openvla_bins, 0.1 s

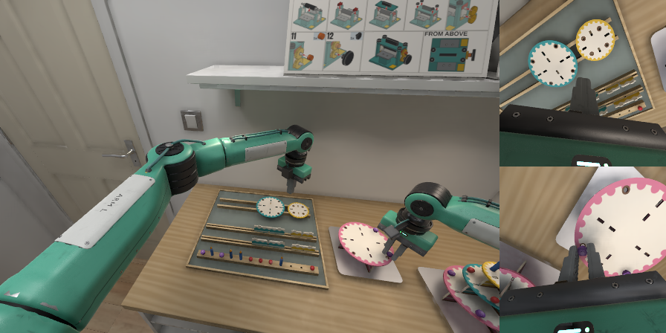R 415 254 561, 0 84 55, -59 -45 68, 14. L 152 87 708, 0 83 55, 65 42 -64, 0. Base. Camera 612, 0 -83 -55

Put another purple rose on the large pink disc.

128 129 129 128 128 128 21 128 128 128 128 128 128 1 128 128 128
